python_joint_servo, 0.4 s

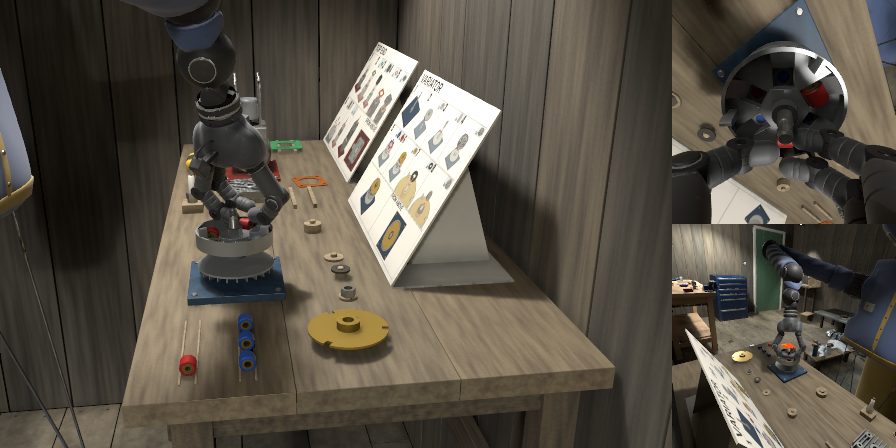R joints 112 37 -110 131 -56 2 27, 599 -29 93, 10 32 -94, -92 40 3, 4, tips 0 -16 159, 15 16 161, -15 6 159. Torso joints 572. Base. Camera 827 -1050 456, -9 94 -34, 100 9 0
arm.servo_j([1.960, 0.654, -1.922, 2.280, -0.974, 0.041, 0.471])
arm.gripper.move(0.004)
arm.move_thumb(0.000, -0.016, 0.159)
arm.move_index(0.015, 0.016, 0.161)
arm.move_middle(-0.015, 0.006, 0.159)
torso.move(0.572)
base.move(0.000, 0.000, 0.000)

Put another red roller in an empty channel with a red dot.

arm.servo_j([1.960, 0.655, -1.922, 2.282, -0.974, 0.039, 0.472])
